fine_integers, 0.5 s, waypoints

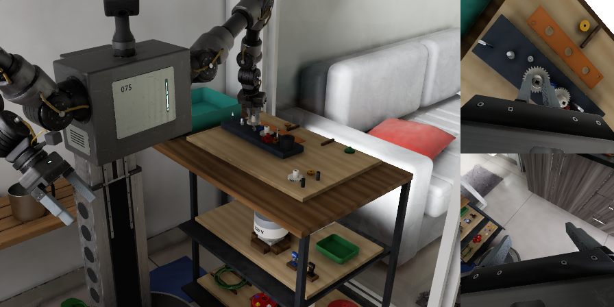R 408 -393 367, 62 34 -71, 60 -78 15, 110. L -82 717 114, -12 30 -95, 93 36 0, 21. Base. Camera 1281 -852 943, -62 65 -44, 72 69 0
40754,-39315,36670,-26249,-9805,-11456,11000,-8242,71716,11368,-16124,-23637,-2649,2094,0,0,0

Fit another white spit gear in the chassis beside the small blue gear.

40774,-39260,36685,-26251,-9809,-11456,11000,-8159,71760,9255,-16114,-23632,-2651,0,1,-1,2
